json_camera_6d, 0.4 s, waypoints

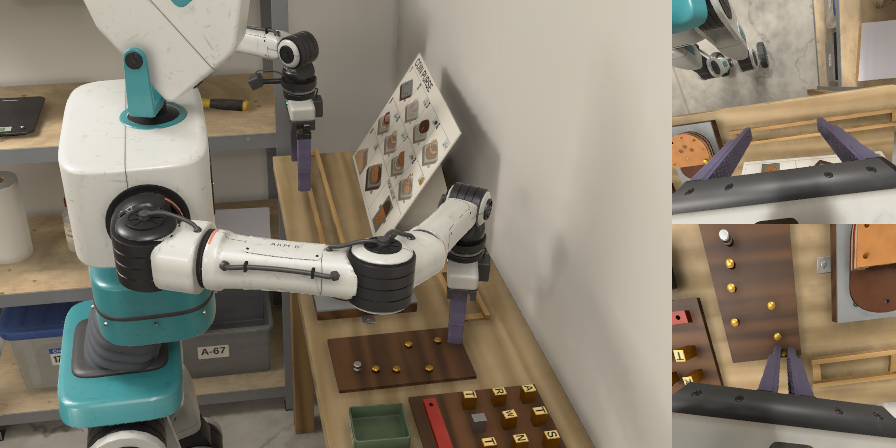R 207 188 1473, 0 85 53, 11 -53 84, 12. L -73 -112 1751, 0 85 53, -15 -52 84, 120. Base. Camera 957, 0 -85 -53
{"right": {"position": [0.207, 0.188, 1.473], "rotation": [-0.994, -0.061, 0.094, 0.112, -0.525, 0.844], "gripper": 0.012}, "left": {"position": [-0.073, -0.112, 1.751], "rotation": [-0.988, 0.075, -0.131, -0.151, -0.520, 0.840], "gripper": 0.120}, "base": [0.000, 0.000, 0.000]}

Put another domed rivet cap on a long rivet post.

{"right": {"position": [0.207, 0.182, 1.469], "rotation": [-0.995, -0.056, 0.088, 0.104, -0.525, 0.845], "gripper": 0.000}, "left": {"position": [-0.073, -0.112, 1.751], "rotation": [-0.989, 0.073, -0.129, -0.148, -0.524, 0.839], "gripper": 0.120}, "base": [0.000, 0.000, 0.000]}
